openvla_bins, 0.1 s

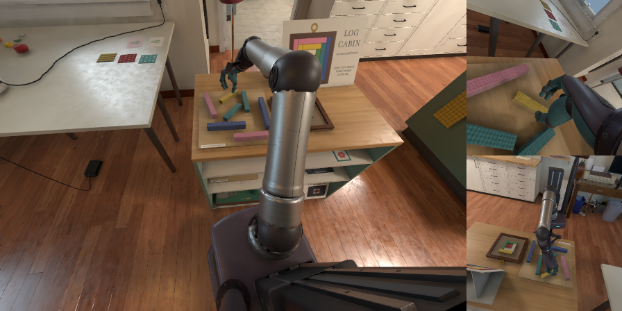R -20 -325 810, 0 55 83, -72 -57 38, 33, tips 15 23 124, 24 71 126, 7 71 125, -10 40 66, -21 39 60. Base. Camera 559, 0 -55 -83

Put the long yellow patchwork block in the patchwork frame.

128 128 128 128 128 128 88 128 128 128 128 128 128 128 128 128 128 128 128 128 128 128 128 128 128
